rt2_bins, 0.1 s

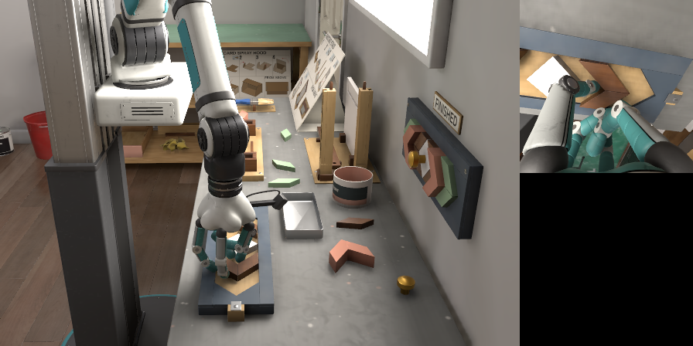R 278 -473 38, 0 0 -100, -70 -71 0, 39, tips 0 -30 147, -21 7 87, 14 22 147, -15 21 147, 14 5 113. Base. Camera 325 -1373 622, 1 91 -41, 100 -2 0

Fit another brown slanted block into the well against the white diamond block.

0 128 128 128 128 128 128 186 128 128 128 128 128 128 128 128 128 129 128 128 128 128 128 128 128 128
